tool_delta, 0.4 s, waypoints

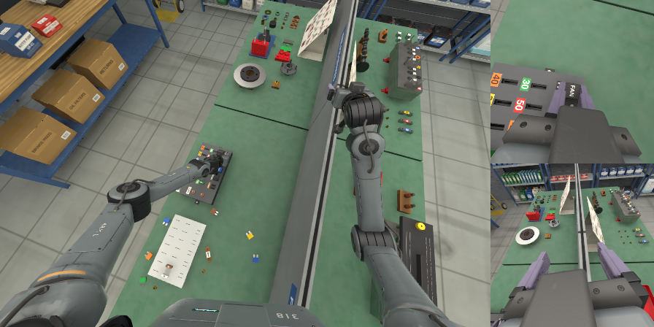R 343 463 450, 23 49 84, 97 -9 -22, 94. L -115 904 409, 21 76 62, 95 0 -32, 27. Base. Camera 974, 0 93 36, 100 0 0

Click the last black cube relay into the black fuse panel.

R500501500500500500500 L488500508500498500473 B500500500
